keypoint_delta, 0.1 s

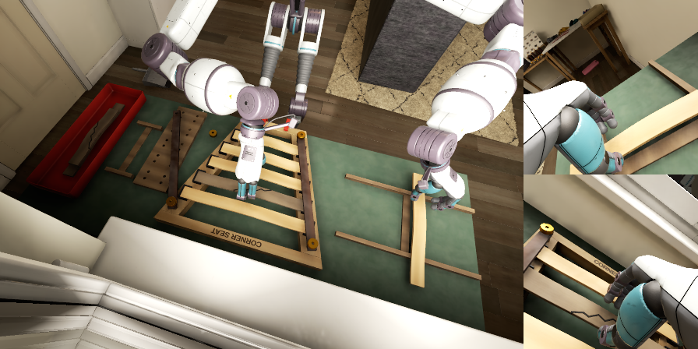R -6 698 347, 0 100 -1, -28 -1 -96, 40, tips 22 28 153, 33 88 155, 9 88 154. L 546 729 317, 0 100 0, -96 0 30, 42, tips 21 -27 153, 33 -89 155, 10 -89 154. Base. Camera 789, 3 88 48, 100 -3 0

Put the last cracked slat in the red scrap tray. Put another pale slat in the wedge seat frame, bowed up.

R499500500502500505500500496t500500500i500500500m500500500 L499500501496500500505499497t500500500i500500500m500500500 B500500500
